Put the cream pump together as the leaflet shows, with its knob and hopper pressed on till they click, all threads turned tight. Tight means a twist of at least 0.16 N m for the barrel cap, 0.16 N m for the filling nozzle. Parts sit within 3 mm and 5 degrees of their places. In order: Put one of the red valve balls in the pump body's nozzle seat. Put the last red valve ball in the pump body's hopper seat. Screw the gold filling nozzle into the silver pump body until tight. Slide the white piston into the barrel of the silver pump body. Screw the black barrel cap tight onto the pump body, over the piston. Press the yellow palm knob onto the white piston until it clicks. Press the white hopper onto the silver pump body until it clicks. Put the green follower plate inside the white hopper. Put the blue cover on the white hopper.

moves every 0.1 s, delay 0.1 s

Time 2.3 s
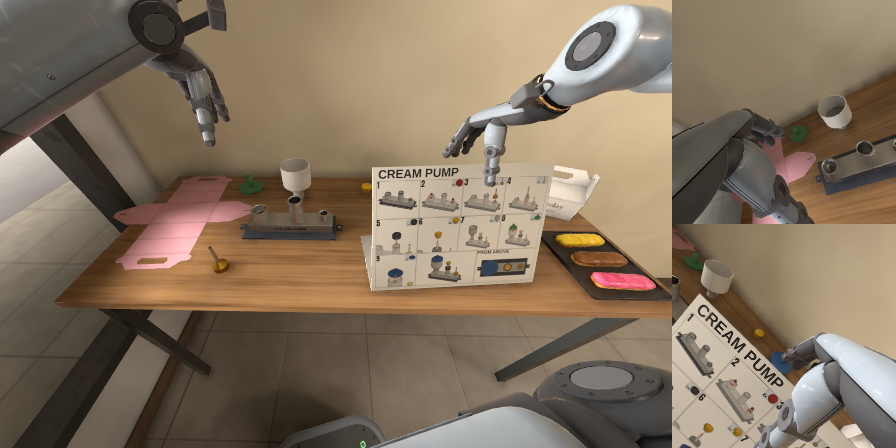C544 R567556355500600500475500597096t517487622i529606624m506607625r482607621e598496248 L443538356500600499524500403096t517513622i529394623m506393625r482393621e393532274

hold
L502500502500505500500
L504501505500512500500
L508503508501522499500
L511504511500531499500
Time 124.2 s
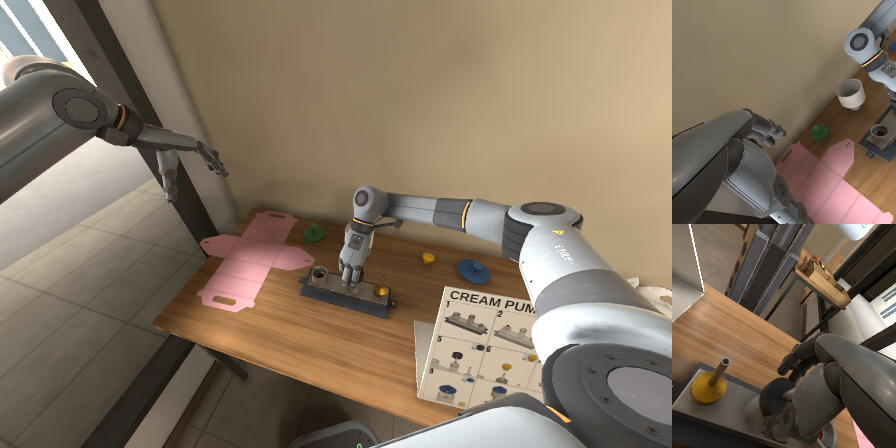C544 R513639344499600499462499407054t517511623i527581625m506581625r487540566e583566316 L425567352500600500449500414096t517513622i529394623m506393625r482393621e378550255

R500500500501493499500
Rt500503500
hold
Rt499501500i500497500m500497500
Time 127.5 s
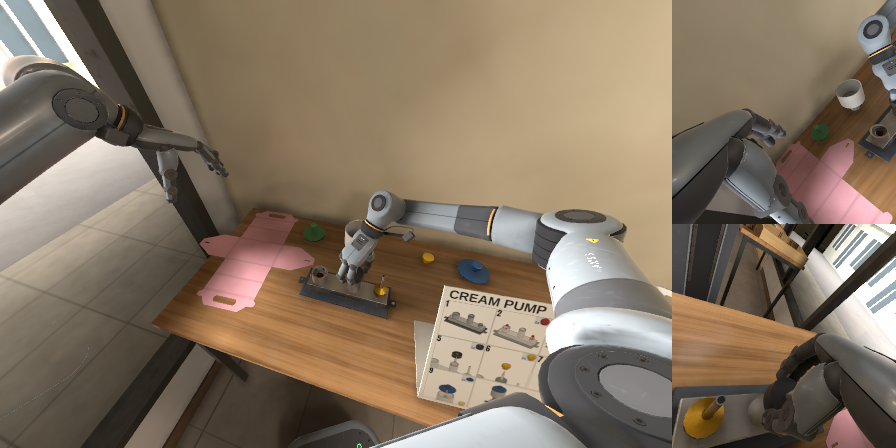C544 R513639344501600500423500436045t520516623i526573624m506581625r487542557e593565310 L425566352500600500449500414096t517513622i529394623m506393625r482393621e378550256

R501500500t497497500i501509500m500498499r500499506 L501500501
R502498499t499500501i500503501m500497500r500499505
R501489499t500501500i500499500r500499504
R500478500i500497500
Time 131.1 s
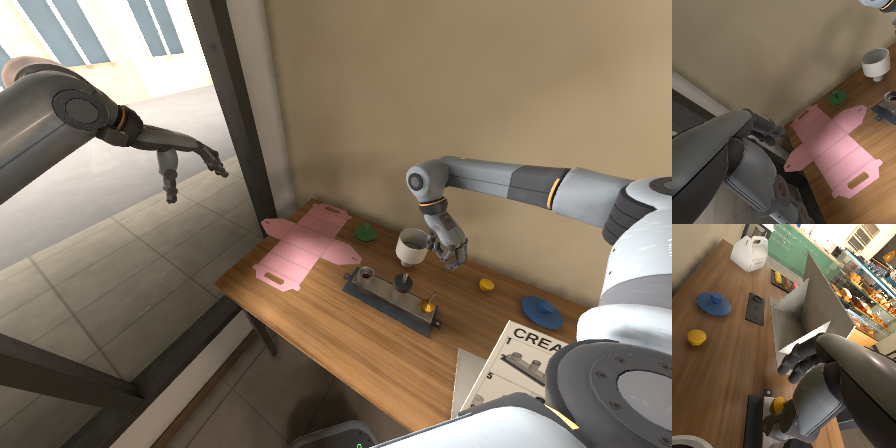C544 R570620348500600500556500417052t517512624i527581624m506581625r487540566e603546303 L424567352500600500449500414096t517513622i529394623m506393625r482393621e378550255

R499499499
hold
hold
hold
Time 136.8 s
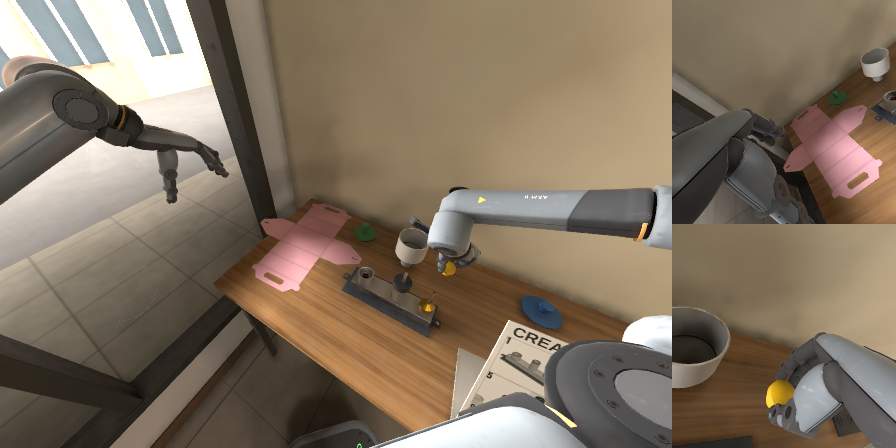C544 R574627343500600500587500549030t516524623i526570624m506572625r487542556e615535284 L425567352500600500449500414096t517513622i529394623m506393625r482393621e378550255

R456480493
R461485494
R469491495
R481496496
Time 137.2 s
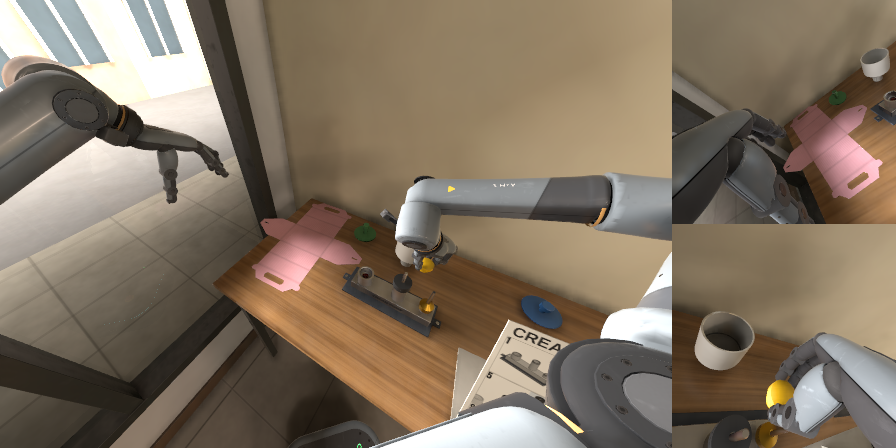C544 R556619340501600500587499549030t516524623i526570624m506572625r487542556e610538294 L425567352500600500449500414096t517513622i529394623m506393625r482393621e379550255

R492499498t508545479r500501500
hold
L501499500
R501500500
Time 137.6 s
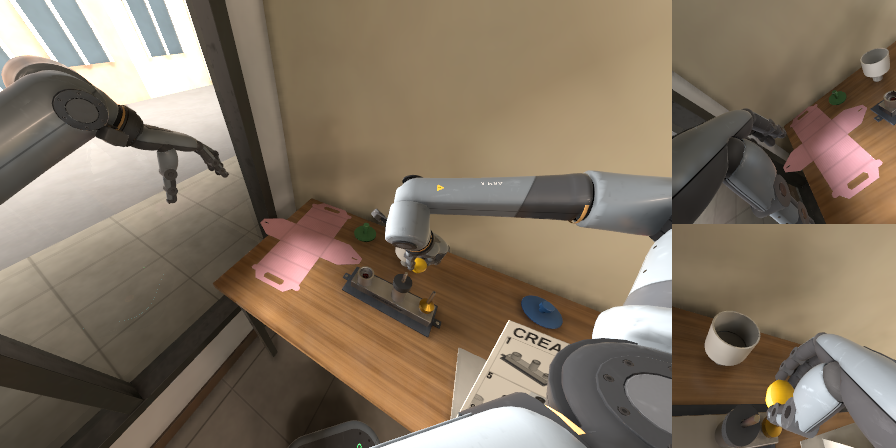C544 R552619339501600500587500549030t517524623i526570624m506572625r486543556e607539297 L425567352500600500449500414096t517513622i529394623m506393625r482393621e378550255

R496501499
R487502498499500500500
R483503498 L499500499
R485503498499500499500
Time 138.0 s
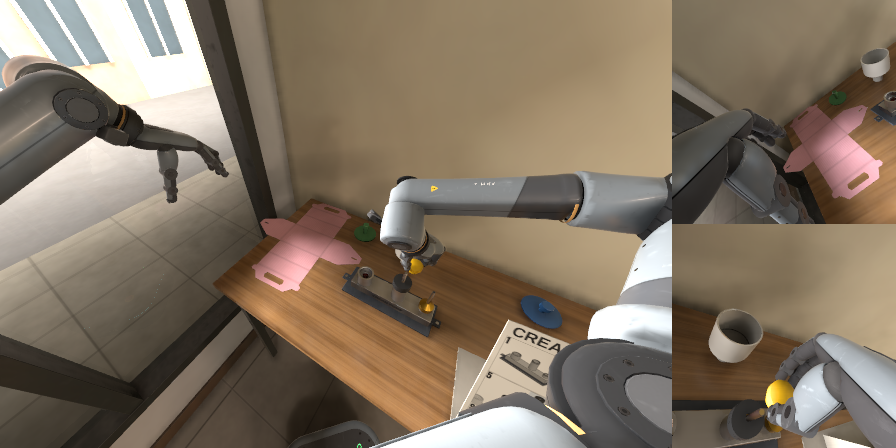C544 R549619339500600499587500549030t517524623i526570624m506572625r486543556e606540299 L425567352500600500449500414096t517513622i529394623m506393625r482393621e378550255

R490505498
R495507499
R499508500
R501508499 L501500500
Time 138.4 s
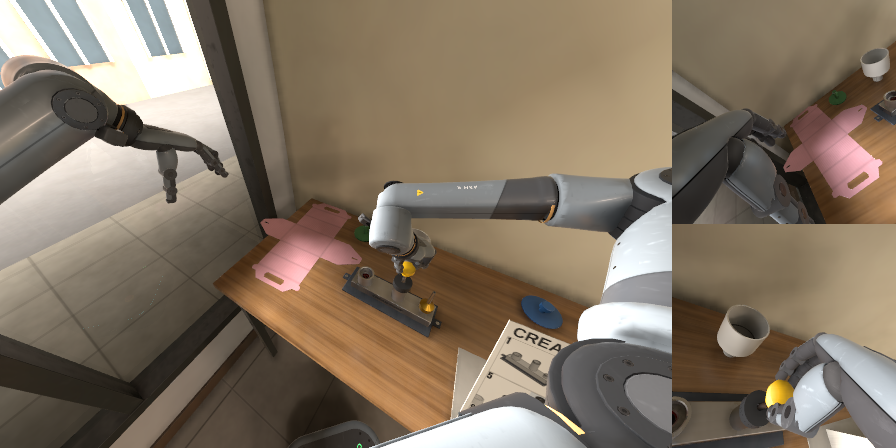C544 R545622338501600498587499549030t517524623i526570624m506572625r486543556e602543303 L425567352500600500449500414096t517513622i529394623m506393625r482393621e379550255

R501506499
hold
L500500500
R500500500
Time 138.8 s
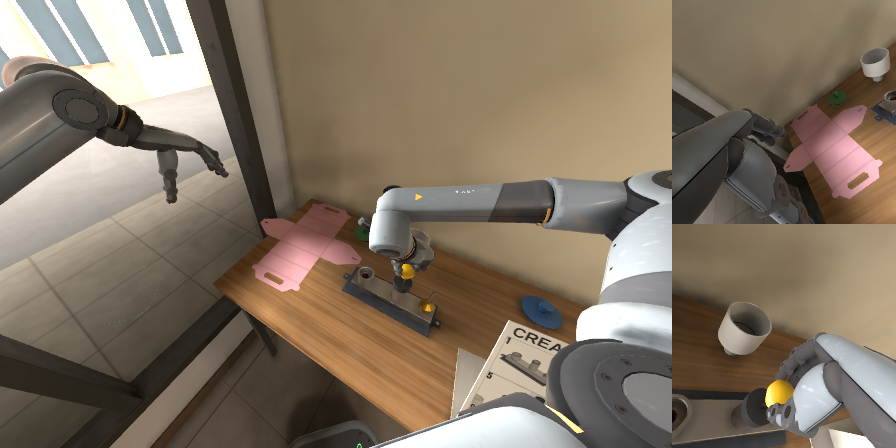C544 R545624338501600498587500549030t517524623i526570624m506572625r486543556e602544304 L425567352500600500449500414096t517513622i529394623m506393625r482393621e378550255

hold
R500502500
R500505500
R500508500
R500512500
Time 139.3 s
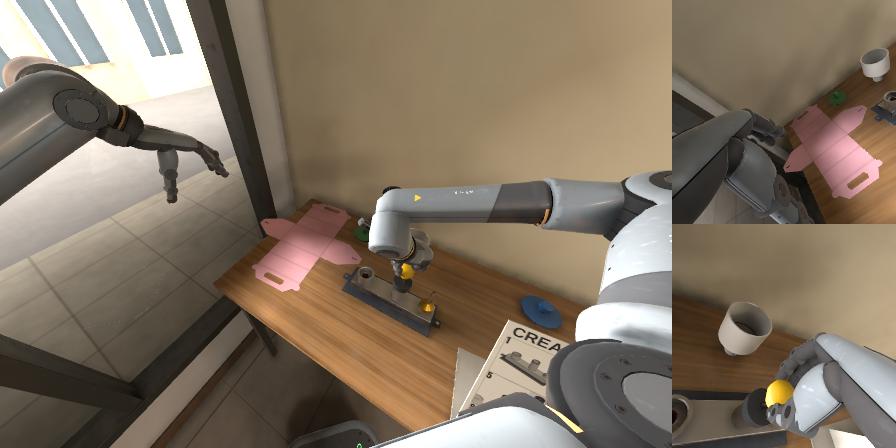C544 R545625338501600499587499549030t517524623i526570624m506572625r486543556e602545304 L425567352500600500449500414096t517513622i529394623m506393625r482393621e379551256

R501515500
R500518499t506545478m500475490
R500520499498500500500 L500501503
hold
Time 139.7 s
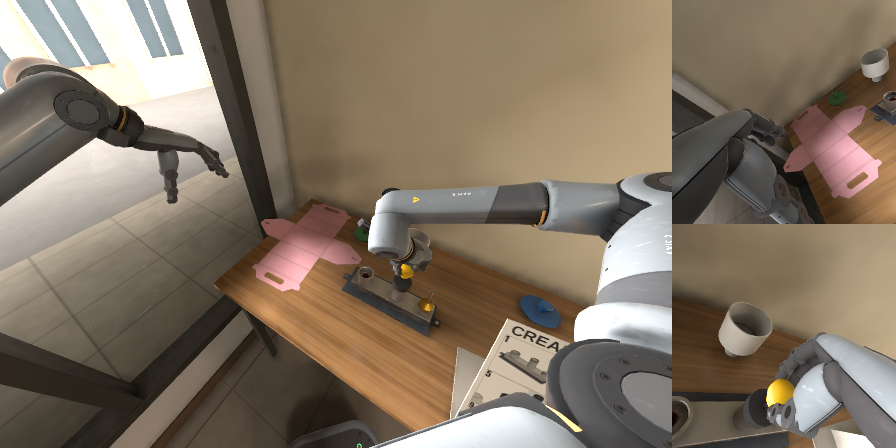C543 R545626340502600500587498549030t517525623i526570624m506572624r486543556e602545306 L425567353500600500449500414096t517513622i529394623m506393625r482393621e379551257

hold
hold
hold
R501514499
R501509499
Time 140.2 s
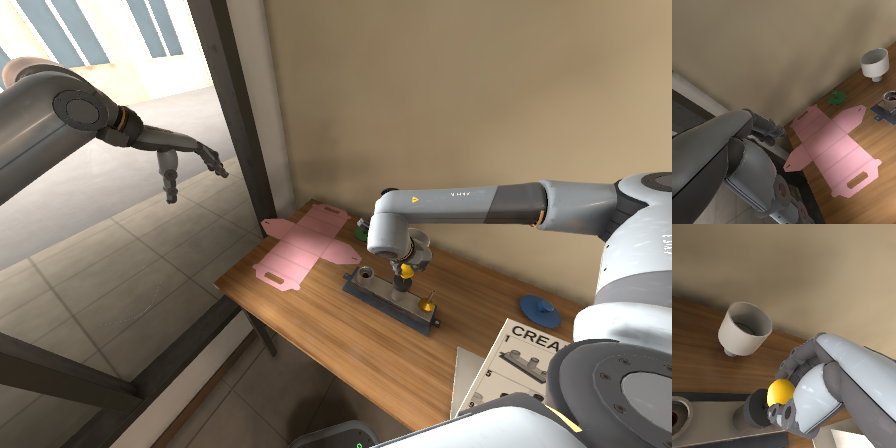C543 R546625340502600500587498548030t516525623i526570624m506572624r486543556e602546306 L425567353500600500449500414096t517513622i529394623m506393625r482393621e379551257

R500505499
R500501499
R501501498 L501499501
L501499500
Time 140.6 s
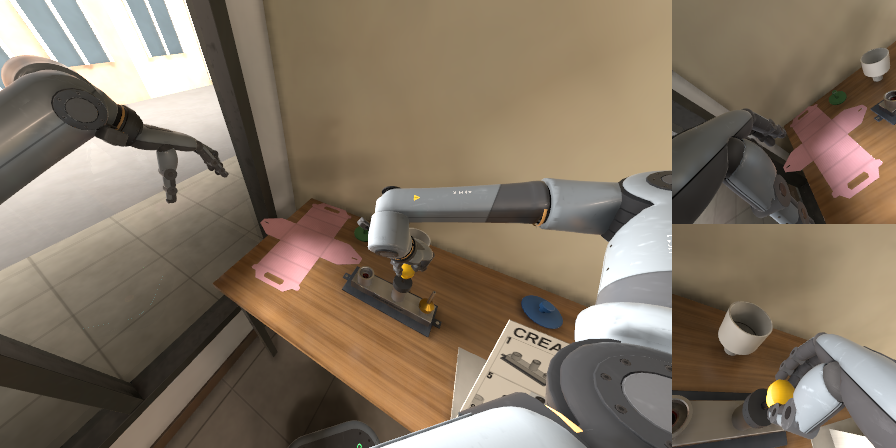C544 R545625338502600498587499549030t516525623i526570624m506572625r486543556e602545304 L424567352500600500449500414096t517513622i529394623m506393625r482393621e378550255

R500501499
hold
Rt505540483i498480494m500479492
Rt504534488i499490497m500480492r500500501
Rt500503502i502517499m500502499r501497514
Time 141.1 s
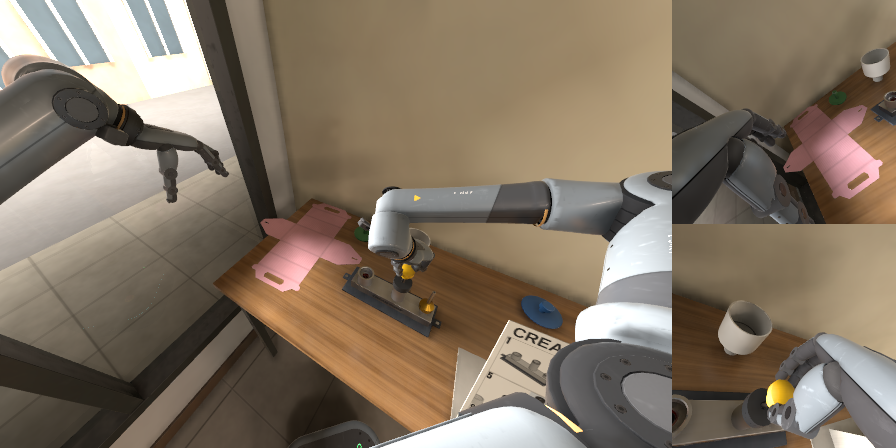C544 R546625338502600498587499549030t516525623i526570624m506572625r486543556e602545304 L425566352500600500449500414096t517513622i529394623m506393625r482393621e379550255

Rt499467500i504541493m500532496r500514545
Rt497443486i505551486m500548489r496561555
Rt500447485i504539486m500547486r493584535
Rt502467484r493574504
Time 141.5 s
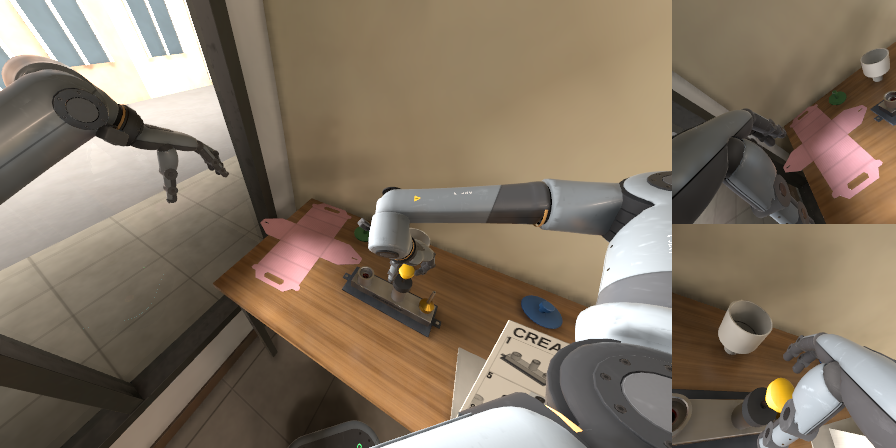C544 R545625338502600498587500549096t514486621i530614616m506609619r485572613e602545304 L425567352500600500449500414096t517513622i529394623m506393625r482393621e379550255

Rt503486490i501511493m500511494
Rm500507495r499514492
Rt501497497
R500498500t500504504i500496503m500496503r500497503
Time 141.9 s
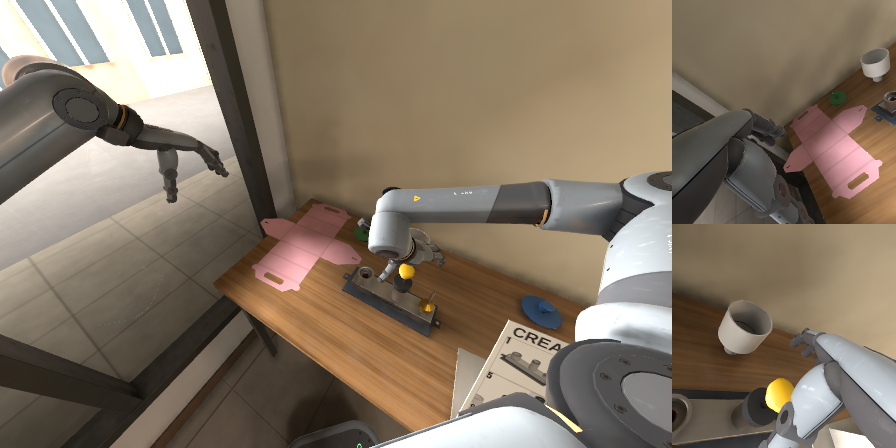C544 R546625338502600498587500549096t517464608i532629607m506629609r480629605e602545304 L425567352500600500449500414096t517513622i529394623m506393625r482393621e379550255

R501491502t500510508i499490509m500492507r501490509
R504485508t500507507i500499501m500501500r501495504
R511488521501500501500t499512506i500492504m500496502r501494505 L499500499
R518494534t500499500i500496503m500497503
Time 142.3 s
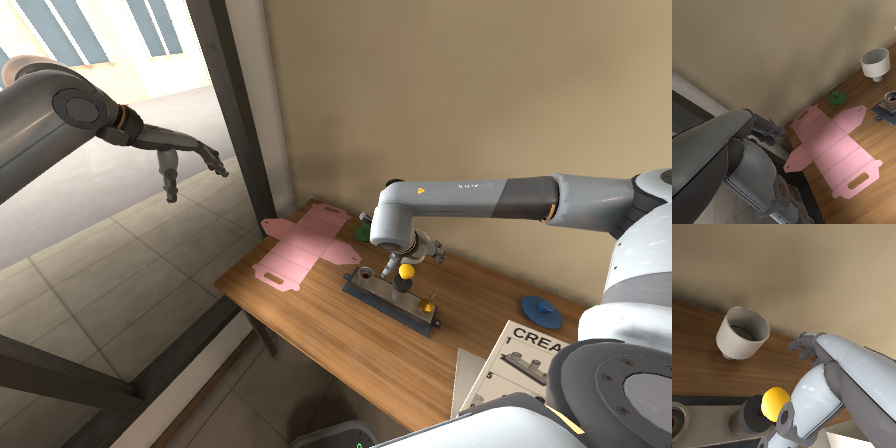C544 R547621341501600498587500549096t517472615i531624612m506626612r480623611e603543303 L425567352500600500449500414096t517513622i529394623m506393625r482393621e379550255

R521500540t500501500i500496503m500495504
R522504542i500499502m500496503
R522506542t500510505i500495502m500496501
R522507541501500501500t500497498i500501500m500499500
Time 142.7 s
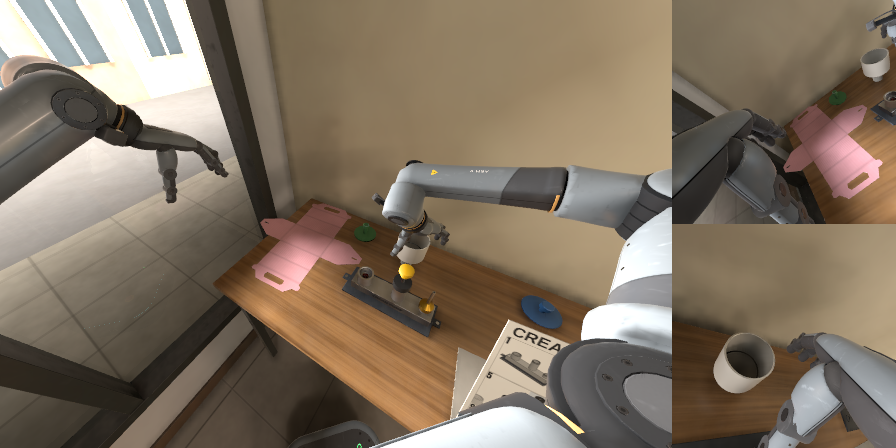C544 R555621359501600498587500549096t517474616i531619615m506621616r481620613e604542302 L424567352500600500449500414096t517513622i529394623m506393625r482393621e378550255

R521508540t500501500i500499500
R519509536t499509504i500493503m500497502
R514511527501500500500t499526509i499484506m500492503
R510511517t500496498i500502500m500500501e495502505 L501500501
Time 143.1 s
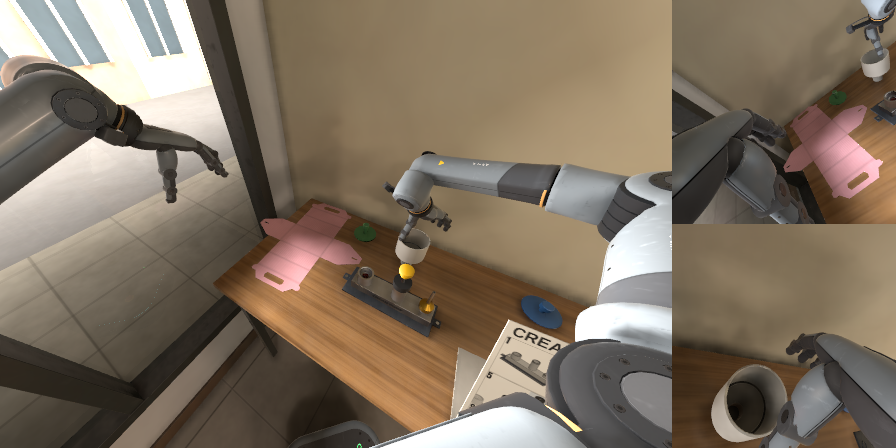C544 R564625376500600499587501549096t517481619i530614617m506618617r481620613e602545304 L424567352500600500449500414096t517513622i529394623m506393625r482393621e378550255

R505506507t501490495i501506498m500501500r500498501
Rt501484493i501510496m500505499r500499500
hold
Rr500501499 L500500499
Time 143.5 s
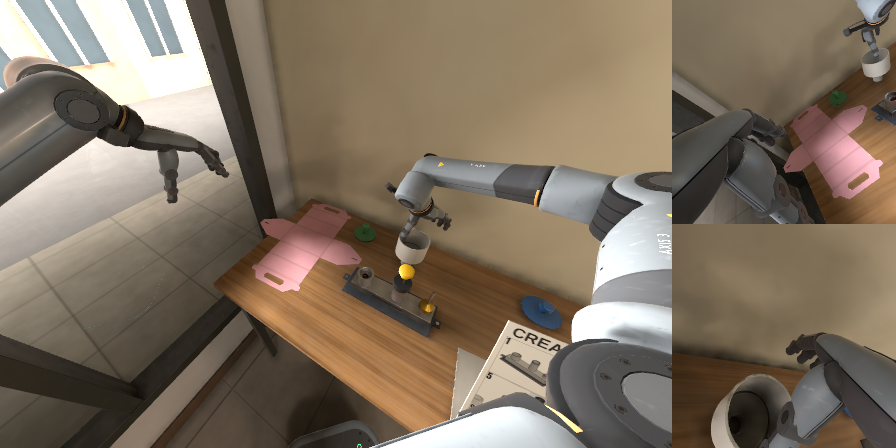C544 R566628379500600499587501549096t517476617i530617616m506619617r481618614e600546305 L425567352500600500449500414096t517513622i529394623m506393625r482393621e379551255

Rr500501500
hold
R499500500
R499500500
hold
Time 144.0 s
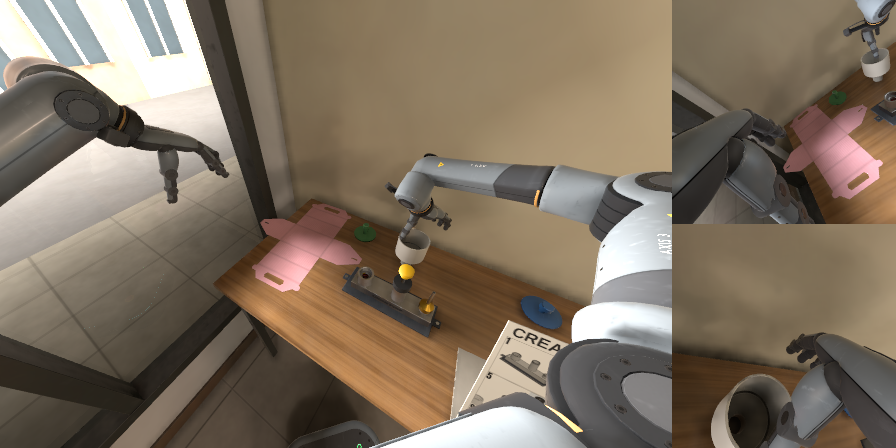C544 R566628379500600500587500549096t517475616i530618616m506620617r481619614e600546305 L425567352500600500449500414096t517513622i529394623m506393625r482393621e378551255

hold
R495507501t500504501i500496503m500496503r500495503
R492515501t500505502i499495503m500494503
R493520501t500501500i500499500m500499500 L499500500
R495522501501500500500t500510504i500494502m500497501r500498501
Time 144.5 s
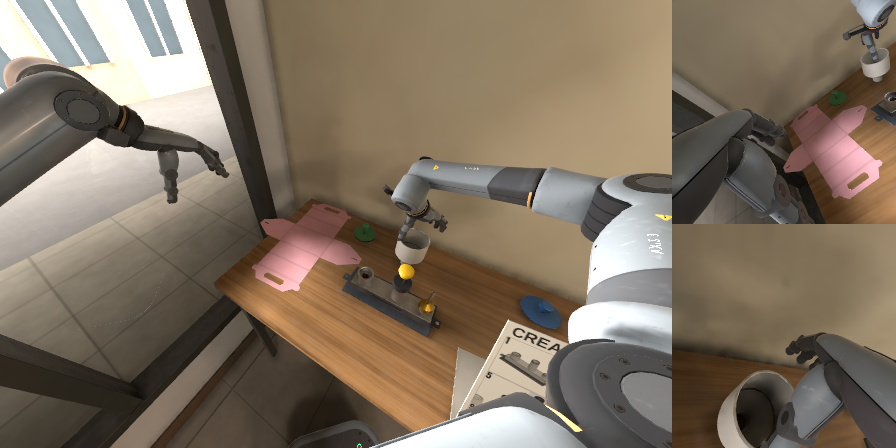C544 R564631379500600500587500549096t517478617i530616618m506617619r481616616e599548307 L425567352500600500449500414096t517513622i529394623m506393625r482393621e378551255

R498520500t500501500i500498501
R500516499t500506502m500498501 L501500500
R501509499t500517504i500491503m500494502
Rt500499499i500502499m500501500
